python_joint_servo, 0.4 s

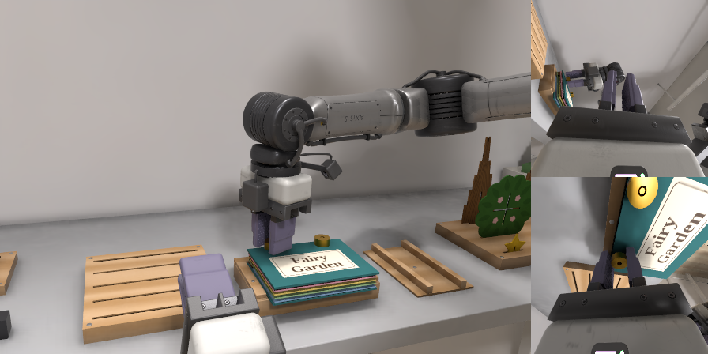R joints 74 29 -84 99 -104 90 173, 511 -94 67, 0 0 -100, -97 22 0, 23. L joints -5 31 -24 124 28 11 88, 433 146 136, 73 -53 42, -34 25 91, 13. Torso joints 362. Base. Camera 181 430 343, 53 -80 -28, -83 -56 4
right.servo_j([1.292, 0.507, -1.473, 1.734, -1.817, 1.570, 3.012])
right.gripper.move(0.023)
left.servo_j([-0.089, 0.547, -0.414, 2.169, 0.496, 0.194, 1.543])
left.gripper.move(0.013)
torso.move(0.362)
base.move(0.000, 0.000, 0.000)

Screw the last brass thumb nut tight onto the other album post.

right.servo_j([1.266, 0.504, -1.438, 1.732, -1.835, 1.594, 3.008])
right.gripper.move(0.013)
left.servo_j([-0.088, 0.547, -0.415, 2.167, 0.495, 0.195, 1.543])
